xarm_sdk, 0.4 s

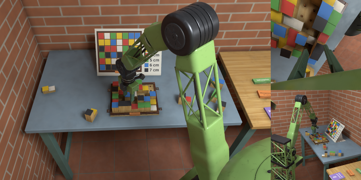R 644 0 110, 0 0 -100, -100 -7 0, 46. Base. Camera -2 470 1074, 52 -41 -75, -62 -79 1
arm.set_servo_cartesian([643.6, -0.4, 109.6, 180.0, -0.1, -86.2])
arm.set_gripper_position(378)
base.move(0.0, 0.0, 0.0)

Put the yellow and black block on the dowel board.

arm.set_servo_cartesian([669.1, 70.0, 110.2, 180.3, 0.3, -46.5])
arm.set_gripper_position(411)
base.move(-0.1, -0.2, 0.0)
